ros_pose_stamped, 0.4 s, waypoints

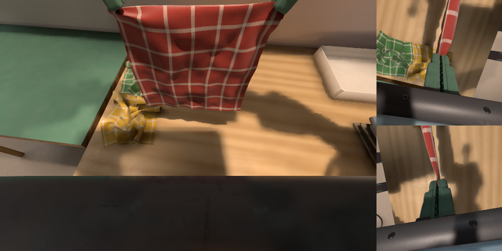R 441 -130 1130, 2 36 -93, 100 -3 1, 2. L 453 105 1127, -3 -33 -94, -100 6 1, 2. Base. Head 0 62. Camera 201 0 1218, 47 0 -88, 0 -100 0
right_pose: {position: {x: 0.4407, y: -0.1301, z: 1.1297}, orientation: {x: -0.706, y: -0.683, z: -0.135, w: 0.126}}
right_gripper: {position: 0.0022}
left_pose: {position: {x: 0.4528, y: 0.1048, z: 1.1268}, orientation: {x: 0.677, y: -0.716, z: 0.113, w: 0.128}}
left_gripper: {position: 0.0019}
base: {forward: 0.0000, left: 0.0000, turn_left: 0.000}
head: {pan: -0.001, tilt: 1.081}

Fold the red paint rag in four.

right_pose: {position: {x: 0.4506, y: -0.1340, z: 1.1409}, orientation: {x: -0.704, y: -0.686, z: -0.132, w: 0.125}}
right_gripper: {position: 0.0013}
left_pose: {position: {x: 0.4619, y: 0.1032, z: 1.1365}, orientation: {x: 0.680, y: -0.713, z: 0.116, w: 0.123}}
left_gripper: {position: 0.0009}
base: {forward: 0.0000, left: -0.0001, turn_left: 0.000}
